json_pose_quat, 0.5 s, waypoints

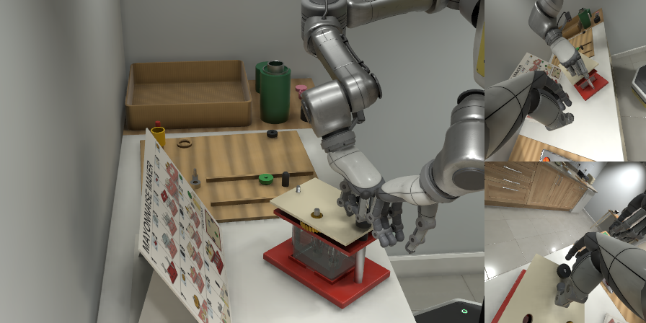R 609 180 162, 0 1 -100, -19 98 1, 36, tips 14 17 124, 17 92 132, 7 47 80, -11 44 71. L 654 359 248, 0 0 -100, -22 98 0, 14, tips 16 -35 134, 25 -66 135, 6 -66 135, -11 -66 131. Base. Camera 1282 1121 925, -36 -80 -49, -91 41 0
{"right": {"position": [0.609, 0.180, 0.162], "rotation": [0.000, -0.096, 0.995, 0.004], "gripper": 0.036, "thumb": [0.014, 0.017, 0.124], "index": [0.017, 0.092, 0.132], "middle": [0.007, 0.047, 0.080], "ring": [-0.011, 0.044, 0.071]}, "left": {"position": [0.654, 0.359, 0.248], "rotation": [0.002, -0.111, 0.994, 0.000], "gripper": 0.014, "thumb": [0.016, -0.035, 0.134], "index": [0.025, -0.066, 0.135], "middle": [0.006, -0.066, 0.135], "ring": [-0.011, -0.066, 0.131]}, "base": [0.000, 0.000, 0.000]}

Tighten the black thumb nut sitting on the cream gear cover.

{"right": {"position": [0.609, 0.179, 0.155], "rotation": [0.002, -0.091, 0.996, 0.002], "gripper": 0.035, "thumb": [0.015, 0.019, 0.122]}, "left": {"thumb": [0.016, -0.036, 0.134], "middle": [0.006, -0.065, 0.135]}}
